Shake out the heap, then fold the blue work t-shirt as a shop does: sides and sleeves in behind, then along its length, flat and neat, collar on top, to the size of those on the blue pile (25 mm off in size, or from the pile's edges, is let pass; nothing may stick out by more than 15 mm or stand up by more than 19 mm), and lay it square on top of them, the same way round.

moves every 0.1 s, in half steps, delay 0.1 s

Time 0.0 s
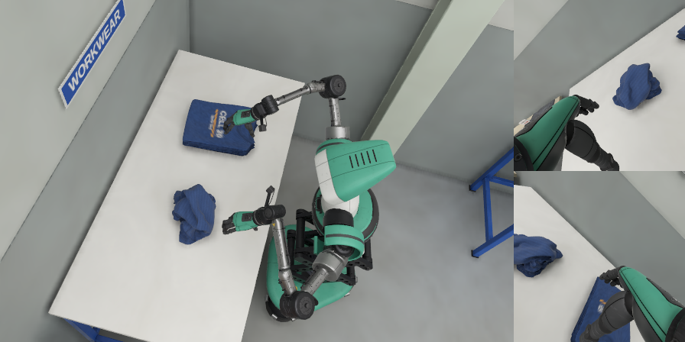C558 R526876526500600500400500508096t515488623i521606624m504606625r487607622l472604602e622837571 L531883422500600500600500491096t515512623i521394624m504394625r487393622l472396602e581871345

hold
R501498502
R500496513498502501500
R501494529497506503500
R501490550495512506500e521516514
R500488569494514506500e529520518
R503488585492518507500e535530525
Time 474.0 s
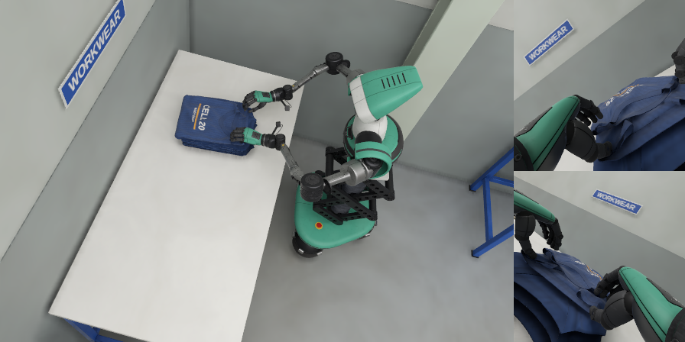C558 R541930605437575478427434485019t515530623i521564625m504566625r487565622l472568609e653902675 L527926559438576520575564487045t515483625i521423626m504423626r488422621l472420610e604881468

R487506504500508500500t500509497i500495499m500497499
R484502501t500498500i500502500m499500500
R483500499i500503501m500501501 Lt500500501
R483498499m500502501
R485498500
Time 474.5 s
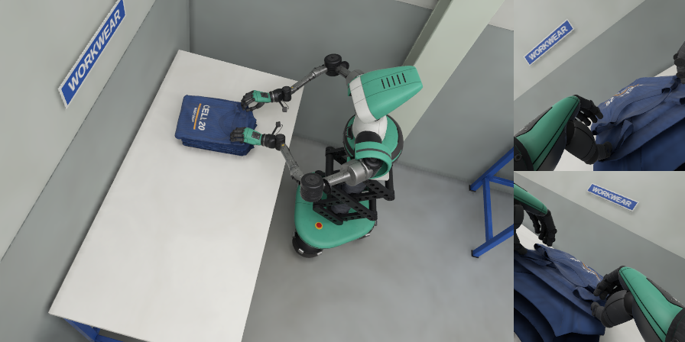C558 R538931606436574481426433490015t516533623i521563625m504564625r487565622l472567609e651904674 L527926559438576520575564487046t515484624i521423626m504423626r488422621l472420610e604881468

R485498498
R485498500t500499501
hold
hold
hold
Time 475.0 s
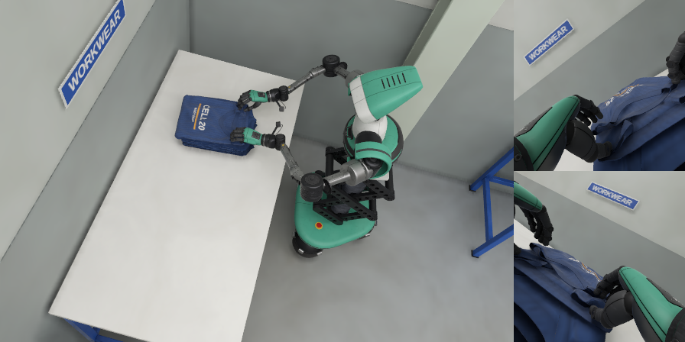C558 R534931606436574481426433490020t515529624i521564626m504564625r487565622l472567609e649905672 L527926559438576520575564487045t515483625i521423626m504423626r488422621l472420610e604881468

R500500500 Lt499500500
R497500499501500496500t500501500i500499500m500499500r500499500l500499500 Lt499500499
R496500499503502484500e482470502
R495500497505502475500t500503500r500496500l500496500 Le499492503
R496500499506500471500t500507498i500496499m500498499r500494500l500493500
R497500499506498471500t501513496i500493498m500497499
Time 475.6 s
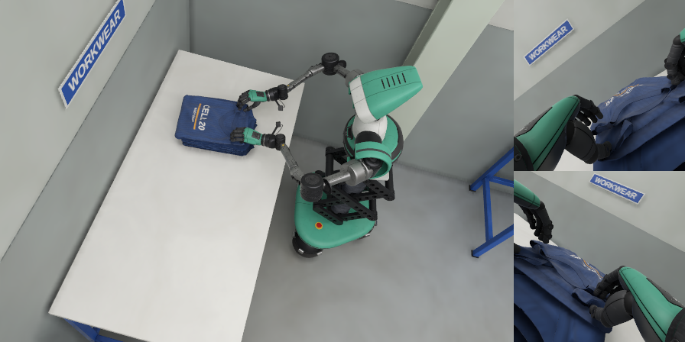C558 R533931606442580483420440489018t515531625i521563626m504564625r487563622l472566609e646900672 L527926559438576520575564487045t515483624i521423626m504423626r488422621l472420610e604881469

R499500498506498473500t501517494i500490497m500495498r500496500 Lt500500501
R499500498505498475500t502520492i500489496m500494498
R501502497504498480500t502520491i499489496m500494498l500499500
R502500499503498484500m500494498r500499500
R504502501502498487500t502520491i499488496m501493498r500498500l500498500
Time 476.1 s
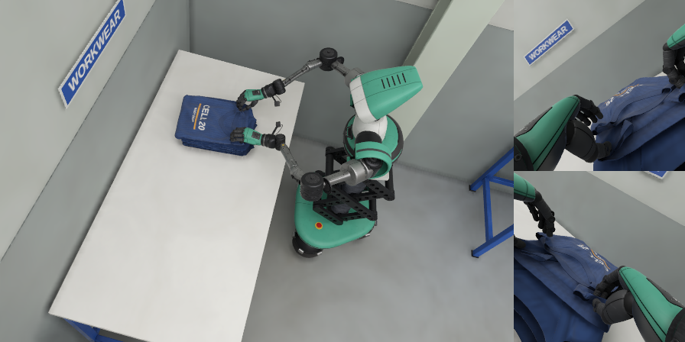C558 R534932606461591486410459486001t516542621i521557624m504560624r487558622l472559609e640892671 L527926559438576520575564487045t515483625i521423626m504423626r488422621l472420610e604880469

R503500501501500491500t503521490i500486495 Lt500501500
R503500501m501493498r500498500l500498500
Rt503522489i499485494m500492497r500497500l500498500
hold
hold
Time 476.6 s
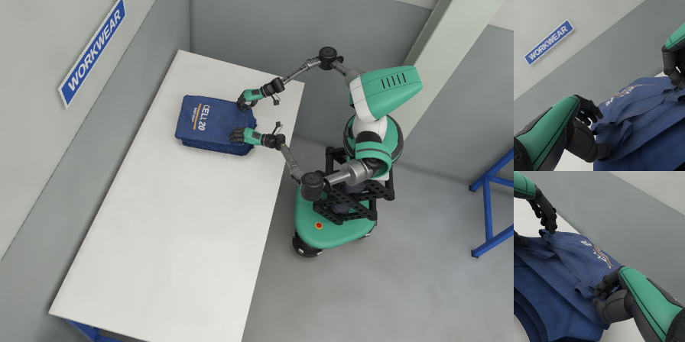C558 R534933606467594487407465485000t516543622i521557625m505559625r487556622l472557609e639890670 L527926559438576520575564487045t515483625i521423626m504423626r488422621l472420610e604880469

Lt501501499
Rt503523489l500499500
hold
Ri500484494
Rm500492497r500498499
Lt499500501
hold
Rl500499500
Rt502524489i498484494m501492497
hold
Rt502524488
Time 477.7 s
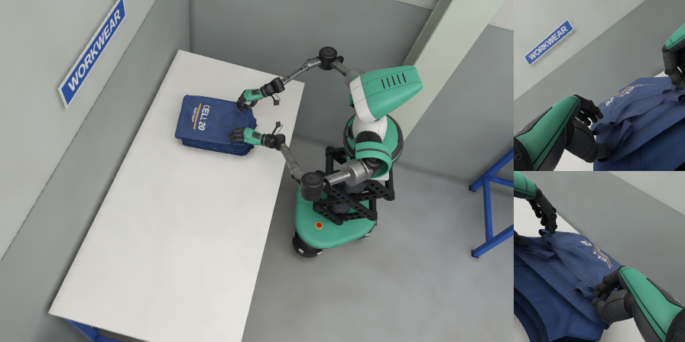C558 R535933606467594487407465485000t516543623i521558625m504558625r487554622l472554609e639890670 L527926559438576520575564487045t515483625i521423626m504423626r488422621l472420610e604880469

Rt503525487i499482493m501491496r501497500l501499500
R501498497
R501494496501500502500m500491496
R502492493499500504500r500498499
R504492492499500504500 Lt500500499
R504492492500500506500
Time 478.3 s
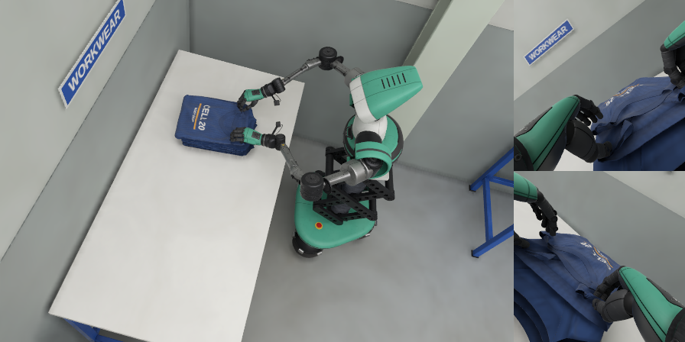C558 R535932605466593487408464485000t515542623i519557626m504557625r488552622l473553609e639891670 L527926559438576520575564487045t515483625i521423626m504423626r488422621l472420610e604880469

R503492489502500506500
R504496486502500508500
R503500484500500508500
R503502484500500508500e497504499 Lt500500501
R503500484500500506500
